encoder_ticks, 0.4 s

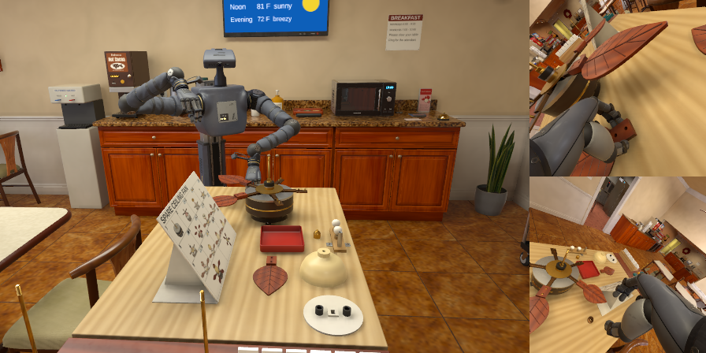R joints 118 77 -87 111 80 -76 35, 520 -371 1177, 17 0 -98, 98 0 17, 44, tips 15 17 124, 24 76 126, 6 77 126, -10 41 66, -22 39 60. L joints 67 11 -97 88 37 -54 56, 513 -101 776, 0 0 -100, -79 61 0, 28, tips 15 -24 124, 23 -68 125, 6 -68 125, -10 -40 61, -20 -39 55. Torso joints 672. Base. Camera 1973 -985 1437, -79 53 -32, 56 83 -1
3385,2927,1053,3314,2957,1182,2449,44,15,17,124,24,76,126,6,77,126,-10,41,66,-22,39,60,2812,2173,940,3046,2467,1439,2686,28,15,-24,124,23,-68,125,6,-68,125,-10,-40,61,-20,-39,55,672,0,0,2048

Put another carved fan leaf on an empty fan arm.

3386,2926,1053,3314,2957,1180,2449,44,16,17,125,24,76,126,6,76,126,-10,41,65,-21,39,60,2847,2211,955,3119,2470,1372,2744,14,18,-56,113,21,-52,120,5,-53,119,-10,-41,58,-21,-40,53,672,0,0,2048
